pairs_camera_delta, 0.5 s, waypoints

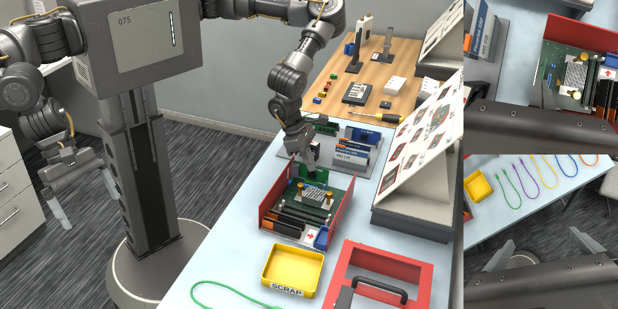R -300 115 929, 38 89 26, -66 45 -60, 110. L 235 35 1277, 42 84 35, -47 53 -71, 0. Base. Camera 857, -3 -81 -58

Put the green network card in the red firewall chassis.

R: position x=+0 y=+0 z=+0 | L: position x=+0 y=-1 z=-1 rotation rx=-0.3 ry=-0.2 rz=+0.3 grip=+12 | base forward=+0 left=+0 turn_left=+0.0
